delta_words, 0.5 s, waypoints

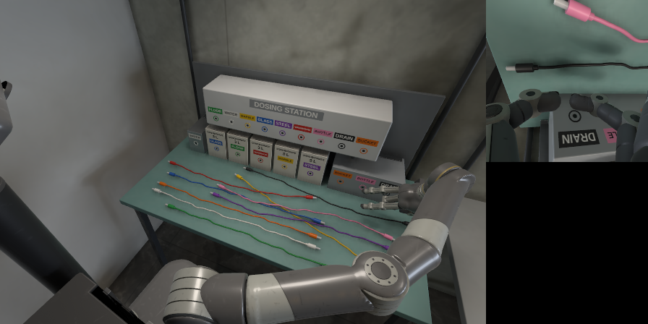R 562 755 601, -1 92 39, -94 -14 30, 10, tips 0 -20 156, 30 119 162, 0 13 157, -30 122 159. Base. Camera 1648, -1 65 76, 100 2 0

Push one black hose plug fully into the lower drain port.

R left 2 down 18 away 8 tipaway 1 ccw 5 tipleft 1 open 9t500498501i500506495m500507503r500503497 B500500500
